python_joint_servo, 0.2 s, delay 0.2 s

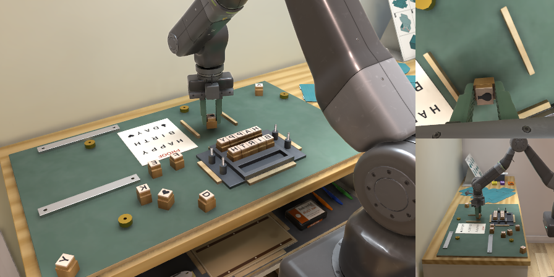R joints -5 51 77 0 52 28, 621 -17 47, 0 0 -100, -39 -92 0, 26. Torso joints 482. Base. Camera -143 423 528, 74 -42 -52, -51 -86 -3
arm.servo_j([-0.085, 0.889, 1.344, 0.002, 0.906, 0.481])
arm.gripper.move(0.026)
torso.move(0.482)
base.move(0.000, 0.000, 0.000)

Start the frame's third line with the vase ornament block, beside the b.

arm.servo_j([-0.072, 0.754, 1.431, 0.001, 0.954, 0.683])
arm.gripper.move(0.000)
